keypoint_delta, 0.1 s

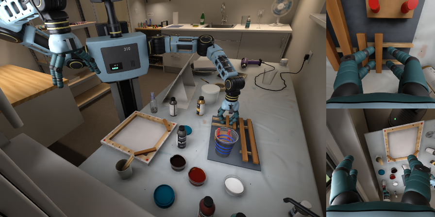R -304 194 501, 0 100 0, 63 0 78, 112, tips 19 -66 131, 19 66 131, -19 66 131, -19 -66 131. L 321 565 670, 1 100 -1, -95 1 31, 25, tips 19 21 131, 19 -21 131, -19 -21 131, -19 21 131. Base. Camera 602, -3 57 82, 100 6 0

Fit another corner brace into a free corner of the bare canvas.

R500500500 L500500500505501499496501502t500497500i500503500m500502500r500497500
